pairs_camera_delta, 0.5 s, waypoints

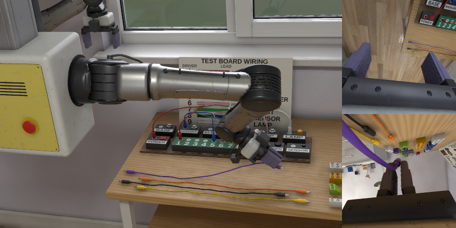R 320 143 1610, 80 60 -3, 37 -45 81, 10. L -237 -242 1809, 9 89 45, 96 4 -28, 94. Base. Camera 974, -9 -89 -45

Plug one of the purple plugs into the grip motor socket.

R: position x=-18 y=-111 z=+23 rotation rx=+20.0 ry=+1.9 rz=+34.2 grip=-10 | L: position x=+0 y=-1 z=-1 | base forward=+0 left=+0 turn_left=+0.0
